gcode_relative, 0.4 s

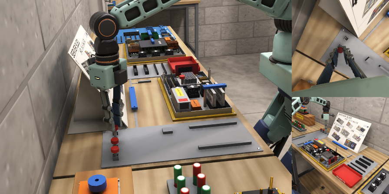R 667 215 66, 1 0 -100, -63 -78 0, 20. Base. Camera 633 1080 511, -7 -92 -40, -99 10 -6

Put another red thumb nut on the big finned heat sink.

G91 G1 X-43.6 Y-53.7 Z40.5 A0.2 B0.3 C16.2 S12.5
